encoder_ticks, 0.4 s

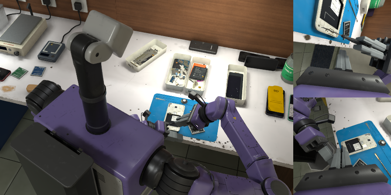R joints 54 55 114 116 84 75 -75, 408 -62 76, -15 69 -71, 98 22 0, 7. L joints 8 27 120 129 -16 58 93, 370 -87 33, 57 -67 -47, 23 -42 88, 0. Torso joints 614. Base. Camera -346 -445 1165, 54 39 -75, 58 -81 0
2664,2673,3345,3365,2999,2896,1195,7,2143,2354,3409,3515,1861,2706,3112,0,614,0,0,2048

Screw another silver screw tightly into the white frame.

2659,2672,3341,3361,2998,2891,1191,0,2143,2354,3409,3515,1861,2706,3112,0,614,0,0,2048
